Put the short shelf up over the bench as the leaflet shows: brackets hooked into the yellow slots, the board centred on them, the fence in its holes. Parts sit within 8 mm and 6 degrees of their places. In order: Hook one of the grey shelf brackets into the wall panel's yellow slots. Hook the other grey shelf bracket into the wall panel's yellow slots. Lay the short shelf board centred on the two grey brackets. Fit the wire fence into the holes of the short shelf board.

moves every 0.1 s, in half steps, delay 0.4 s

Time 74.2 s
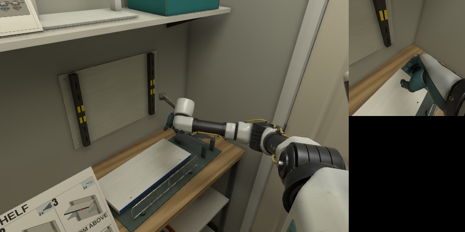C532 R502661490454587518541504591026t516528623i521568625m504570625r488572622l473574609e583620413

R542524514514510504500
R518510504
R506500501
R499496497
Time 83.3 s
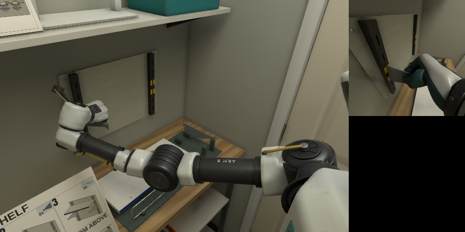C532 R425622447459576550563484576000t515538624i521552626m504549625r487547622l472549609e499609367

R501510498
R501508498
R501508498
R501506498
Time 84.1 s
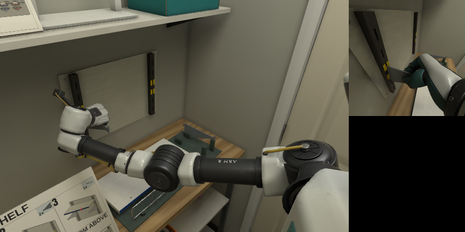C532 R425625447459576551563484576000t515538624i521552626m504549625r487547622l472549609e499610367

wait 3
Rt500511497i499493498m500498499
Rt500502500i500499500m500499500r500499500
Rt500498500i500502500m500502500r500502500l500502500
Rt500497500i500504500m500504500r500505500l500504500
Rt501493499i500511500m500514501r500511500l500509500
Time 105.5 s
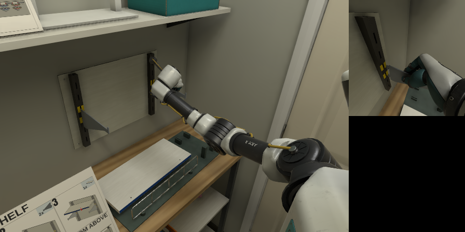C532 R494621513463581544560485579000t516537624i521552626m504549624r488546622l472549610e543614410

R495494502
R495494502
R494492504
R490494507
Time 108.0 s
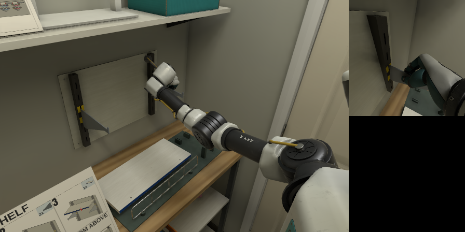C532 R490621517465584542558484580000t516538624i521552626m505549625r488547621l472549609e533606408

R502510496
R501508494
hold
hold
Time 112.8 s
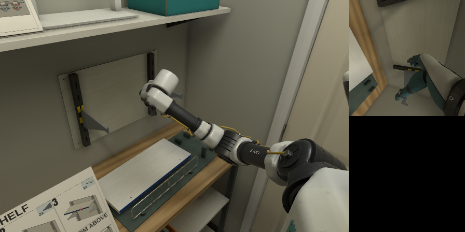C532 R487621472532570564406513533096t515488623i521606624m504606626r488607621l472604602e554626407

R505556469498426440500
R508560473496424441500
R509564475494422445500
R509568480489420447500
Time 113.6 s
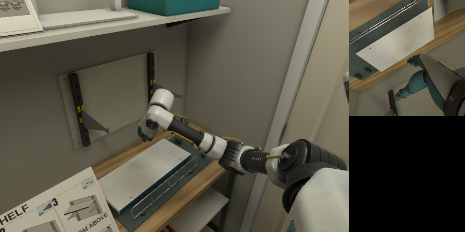C532 R486645459497552585465579450096t515488623i521606624m504606626r488607621l472604602e558633403

R505538498481466483500
R503522497488478488500
R503510499
R501502498498496499500
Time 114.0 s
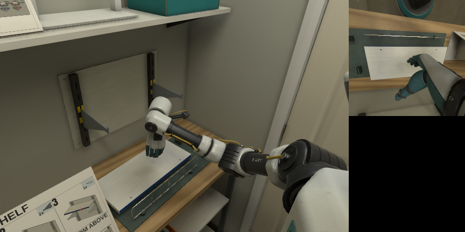C532 R487660457476567570517574435096t515488623i521606624m504606626r488607621l472604602e555633402

hold
R502494496500500500500
hold
hold
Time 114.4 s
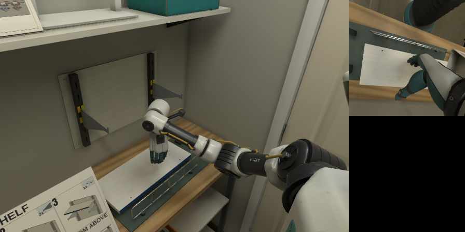C532 R488665457472574561531567433096t515488623i521606624m504606626r488607621l472604602e553633402

B499499501
B494497506
B488494512
B482490518
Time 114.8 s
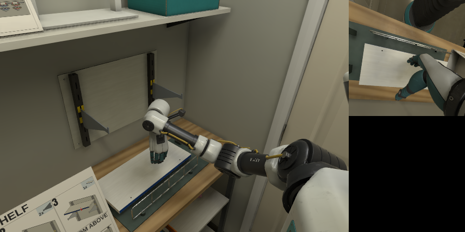C532 R488665457472574561531567432096t515488623i521606624m504606626r488607621l472604602e553633402

B476486523
B471483528
R504496500 B467481532
B463479536
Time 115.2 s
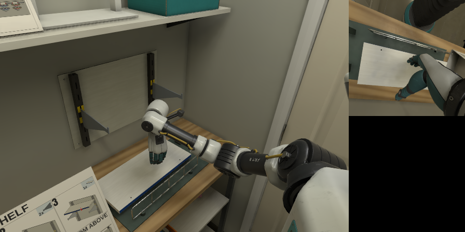C532 R487665456471574560533567433096t515488623i521606624m504606626r488607621l472604602e555633403

B460477540
B458476542
B458475542
B458475541
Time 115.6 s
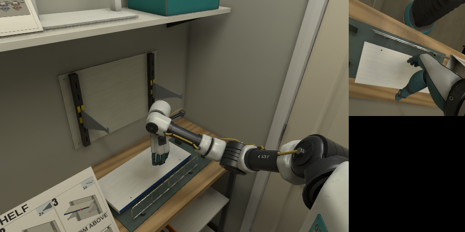C532 R488665454465574557539567436096t515488623i521606624m504606626r488607621l472604602e560633407

B459476541
B461477539
B463479536
B467481533
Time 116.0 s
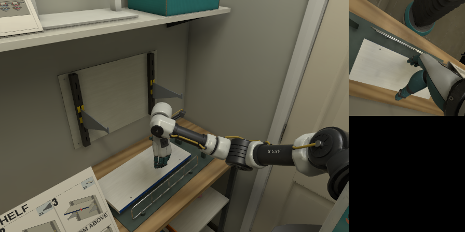C532 R488665450459574553545567441096t515488623i521606624m504606626r488607621l472604602e564633411

B472484528
B477487523
B482490518
B488493511
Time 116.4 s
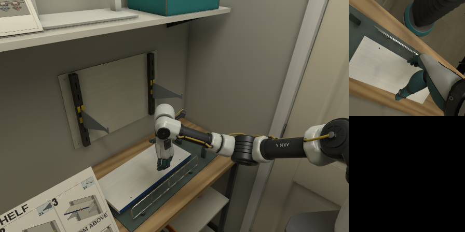C532 R490665446453574547553567447096t515488623i521606624m504606626r488607621l472604602e570633417

B495497505
hold
hold
hold
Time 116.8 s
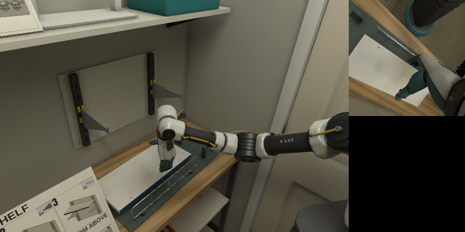C532 R491665444450574544556567451096t515488623i521606624m504606626r488607621l472604602e572633420

hold
hold
hold
hold
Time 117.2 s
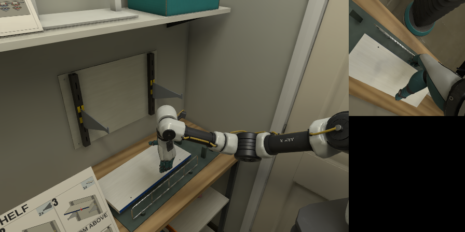C532 R490665443449574544556567451096t515488623i521606624m504606626r488607621l472604602e572633420

hold
R494512500496500496500
R488530505492500491500
R484544506488500487500
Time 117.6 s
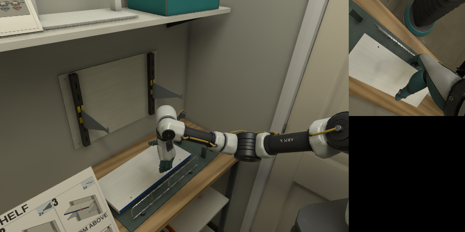C532 R490665444449574544556567451096t515488623i521606624m504606626r488607621l472604602e572633420

R484548506488502487500
R490546501488500487500
R499544496489500488500
R504540496494500490500
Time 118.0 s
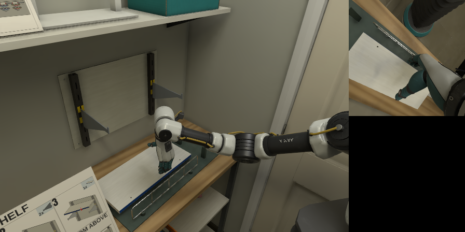C532 R488670445453578541559562449096t515488623i521606624m504606626r488607621l472604602e567632416

R504538496496500496500
R506536498499500499500
R501534499
R491522508504500504500
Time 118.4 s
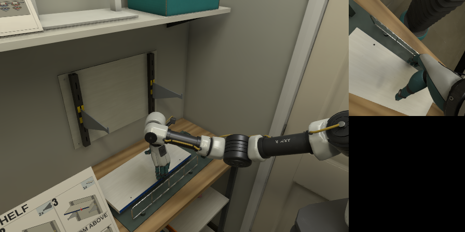C532 R487681445461586534564552443096t515488623i521606624m504606626r488607621l472604602e559630410

R479504519509500510500
R473494524512500513500
R472490525512500513500
R473492524512500513500i500496502
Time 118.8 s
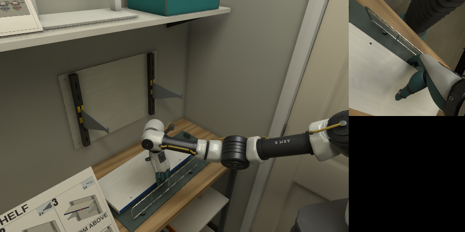C532 R487688445462587533565550443096t515488623i521606624m504606626r488607621l472604602e558629407

R479492521511500512500i500491503l500497501
R494492508508500509500t500505502i500489504m500499500r500499501l500494503
R509494495t500511503i499488503m500497500r500498501l500495503
R513496491503500503500t500516504i499488503m500495501r500498501
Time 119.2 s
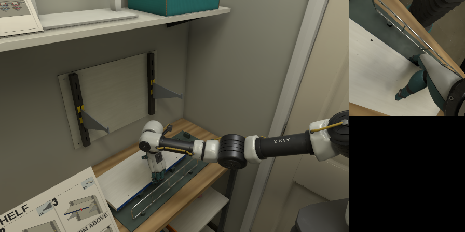C532 R481689449456581538561558446096t515488623i521609623m504606626r488608621l472604602e554626406

R510496491503500503500t500512502m500497500r500498500
R507498493503500503500t500510501i500493501m500498500
R507498493503500503500t500502500i500495501
R506498495t500503500i500496500r500499500
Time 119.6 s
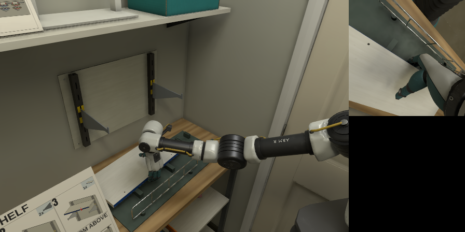C532 R479688452451576543557565450092t515495625i521599626m504604626r488606622l472599605e557629406

R507498493503500503500t500498500i500498500
R506498495t500502500i500497500
R509500495503500503500t500498500i500499500
R506500495t500506501i500494500m500495500r500499500l500496502
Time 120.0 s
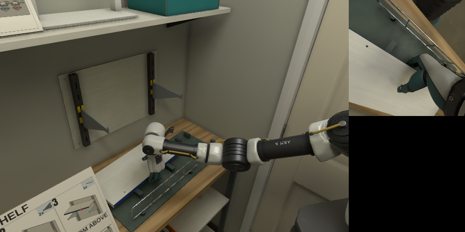C532 R480688451450575544556567451077t515506627i521594627m504601626r488604622l472598605e559631407

R509502495503500503500t500502501i500496500m500496500
R506500495t500506501i500496500m500496500
R507500496503500503500t500501500i500499500
R506500495t500503500i500498500r500499500
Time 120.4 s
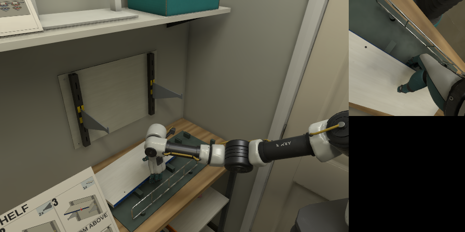C532 R480689450449573545555568452075t515506627i521592627m504601626r488604622l472598605e562634408

R509502495503500503500t500486496i500505498m500496499r500497499l500496502
R506502495t500493497i500497499m500489500r500490499l500490502
R506502495503500503500t500496497i500495499m500488500r500490499l500489502
R504500496t500506499i500491500m500488500r500488500l500494500
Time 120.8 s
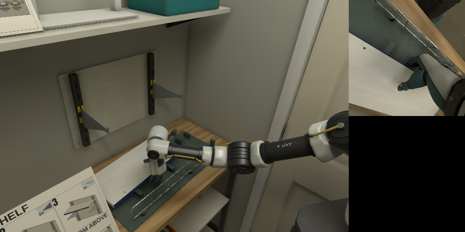C532 R481690450447571546553570453066t515510628i521587627m504597626r488602622l472594607e565636408

R506500495503500503500t500509500i500493500m500489500r500487500l500496500
R506500495503500503500t500511500m500495500r500487500l500496500
R506500495503500503500t500510500i500494500m500495500r500489500l500495500
R506500495503500503500t500500499i500497500m500498500l500496500
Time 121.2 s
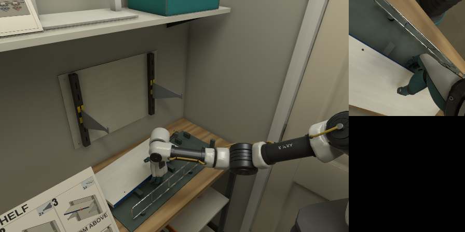C532 R482691449446569548552572454065t515504625i521584626m504586626r488592621l472584610e567638409

R507502496503500503500t500504499i500494499m500495499r500494500l500495500
R506502495t500504500m500495500
R503500497503500503500t500504500
R496498504505500506500t500504500i500499500
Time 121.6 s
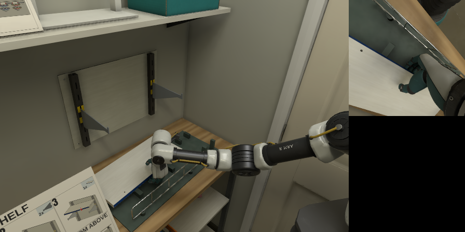C532 R482692448445568549551574455046t515516625i521576626m504577626r488577621l472579609e569640409

R488496511507500507500
R482494516508500509500t500509499i500496500m500498499
R479492519509500510500t500502500i500499500m500499500
R475490523509500510500t500506499i500497499m500498499l501499500
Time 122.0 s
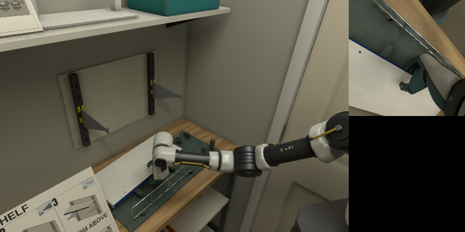C532 R483693448443566550549575457038t515519624i521572625m504572625r488572621l472575609e571641409

R476490521506500510500t500497500i500502500m500501500l501496500
R478492520506500510500t500498501
R478492520508500509500l500496500
R478492520507500507500l500496500
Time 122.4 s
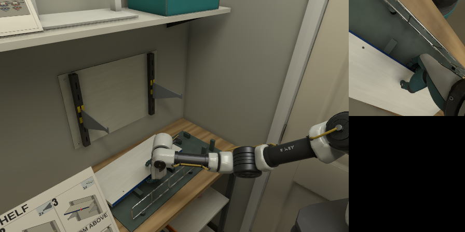C532 R479692452439559553544581461031t515524624i521570625m504571625r488572621l472577609e568640408

R479492519505500506500
R479494519505500506500
R479494519505500506500l501499500
R481494517504500504500l500501500
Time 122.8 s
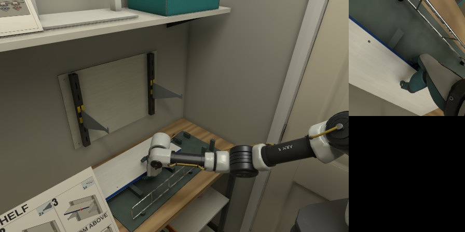C532 R473691457436552556539585466034t515522624i521572625m504571625r488572621l472574609e564637406

R484492515504500504500l500502500
R491492508
Ri500499501
hold
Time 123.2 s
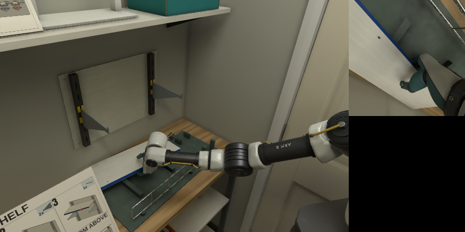C532 R468691461434548558536588469034t515522625i521572625m504572625r488572621l473572609e558632404

Ri500498500
hold
hold
R501494501i501498500
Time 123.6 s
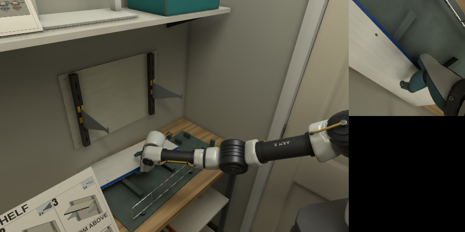C532 R466690463433546558535589470035t515522625i521573626m504572625r488572621l473574609e555630403

R500496506
R497496508
R497496505
hold
R503494497i499499500
hold
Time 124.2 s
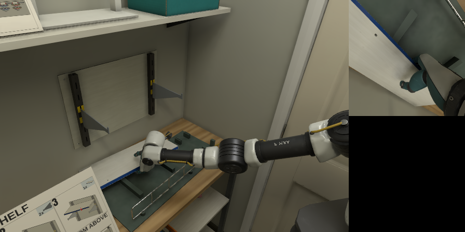C532 R465691464433546559534589470034t515522625i522571626m504572625r488572621l473574609e552626402

Rt500506500m500496501r500496500l500495500
hold
Rt500506500m500495500r500496500l500495500
Rt500505500m500494500r500496500l500501500
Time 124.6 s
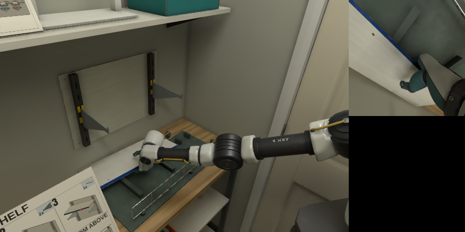C532 R464691465433546559535589470034t515522625i521571626m504572625r488572621l473574609e549622401

Rt500505500m500494500r500496500
Rt500504500m500499500r500495500
Rt500505500m500500499r500501500
Rt499505500
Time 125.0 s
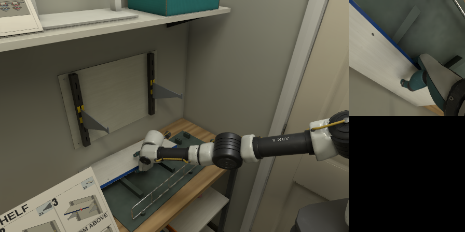C532 R464691465433546558535589470025t515529625i521571626m504567626r488568621l472570609e549622401

Rt499505500
Rt500505500
Rt500505500
Rt501508497i500495499m500496499r500499500
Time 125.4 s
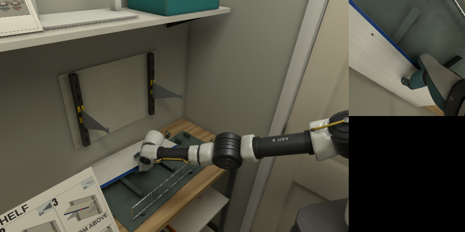C532 R464691465433546558535589470019t516534625i521570626m504567626r488567622l473572609e549622401

Rt503524489i500485496m500491497r500496499l500499500
R507494496t505537478i499478493m501487495r500494498l500498500
Rt506540475i499479493m501486494r500493498
Rt506540475m501485494l500498500
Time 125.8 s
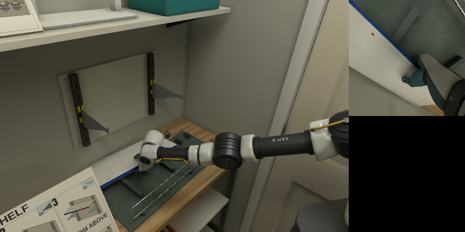C532 R464691465433546559535589470016t515538625i521570626m504567626r488568622l473572609e549622401

Ri500479493l500497500
hold
hold
R509488498505500506500
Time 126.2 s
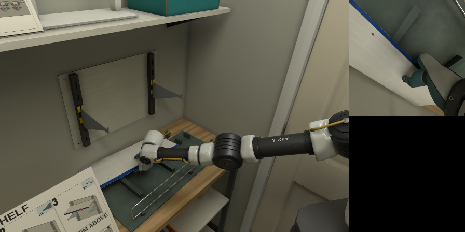C532 R464691465433545559534589470010t515541624i521566625m504565626r487566621l473569609e549623401

R510482494511500512500
R513472491515500516500
R512462489519500521500i498479492r501494498l500498500
R512460489520500522500
R513460488520500522500t505538476l500497500
R514454485519500521500
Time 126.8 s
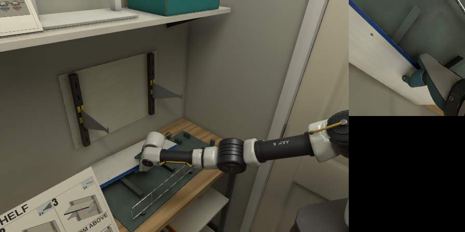C532 R465690465431539561530592475010t516541624i522566625m504566626r487566621l473568609e559634404

R518452481519500521500
R520450480519500521500t504539476r500497500l500497500
R522454480517498519500
R521458481516498518500
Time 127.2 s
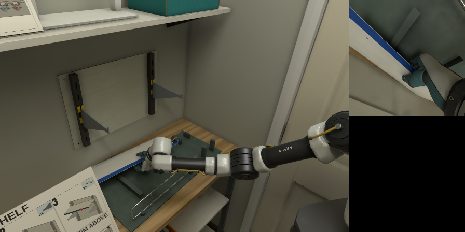C532 R467683463427522565518598487010t516541624i520567625m504565625r488564620l473566609e571643406

R516466485513500515500
R509478489
hold
Rt503539476r500496499
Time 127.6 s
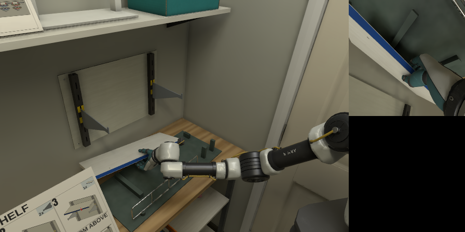C532 R471674459425506566505600498010t517541624i520567625m504565625r488563621l473562609e581647409

R501492499503500503500
hold
hold
R516482488503498503500
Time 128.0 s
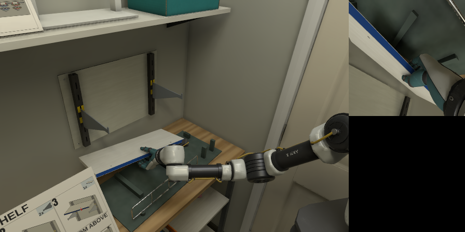C532 R472672458425500566501600501010t517541624i520567625m504565625r488563621l473562609e582648409

R530470476
R546458464504496502500t502539476m501485494
R555450454506494500500
R561444448506494500500
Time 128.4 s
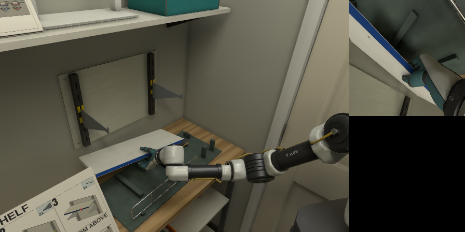C532 R472671458425500566501600502010t517541624i520567625m504565625r487563621l473562609e584648410

R563442447504494502500
R563442447504494502500
R563444447506494500500
R561444448506494500500
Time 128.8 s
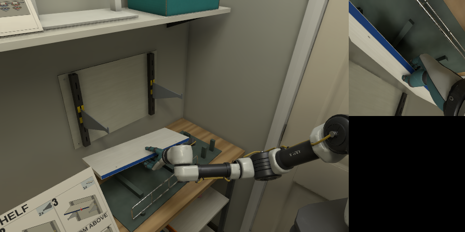C532 R481664450423500563502600503010t516541624i520567625m504565625r487563621l473562609e594649415

R561442448505496503500
R558438448505496503500
R550432448505496503500t501539476
R535424453508496503500
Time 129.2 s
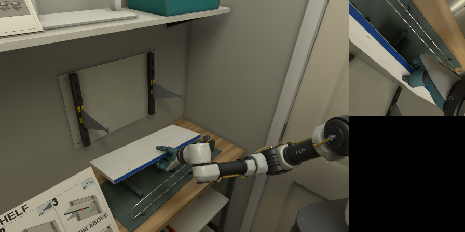C532 R494654439420500560503600505010t516541624i520567625m504565625r487563621l473562609e604647421

R521416457507498505500
R504410462507498507500
R491408468508500509500
R483406472508500509500
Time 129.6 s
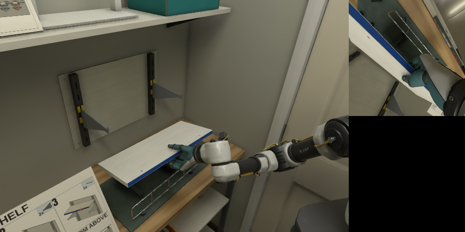C532 R505642429418498557503600508010t516541624i520567625m504565625r487563621l473562609e608648421

R480406472507500507500
R480404472507500507500
R479408479507502507500
R467422499507502507500
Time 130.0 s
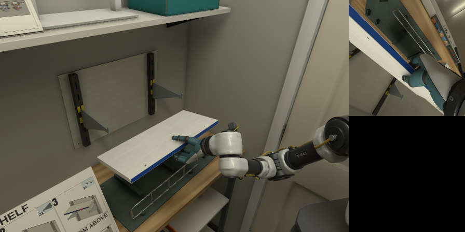C532 R505625422417493555500599512010t516541624i520567625m504565625r487563621l473562609e595653409

R456440526505500506500
R447468552
R446488566501500504500
R449500572
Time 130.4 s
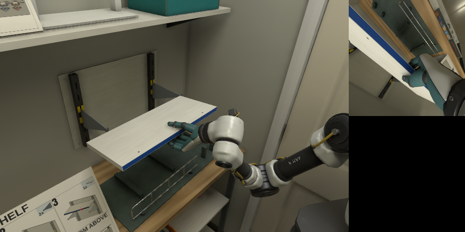C532 R500607418417489555497599515010t516541624i520566625m504565625r487563621l473562609e577651396

R453502571500500503500t500538476
R462502566
R471502563
R478502562
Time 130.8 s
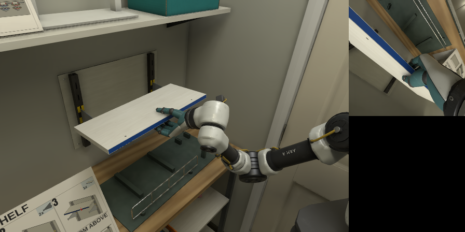C532 R489603429418488555496599516010t516541624i520566625m504565625r487563621l473562609e575641414

R483504563501500501500
R488506564500500500500
R489504566
R489504566
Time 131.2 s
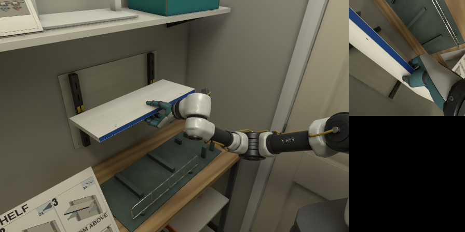C532 R481604444418488556496599516010t515541624i520566625m504566625r487563621l473562609e580630428

R491504562
R491502550
R495500539
R497496521
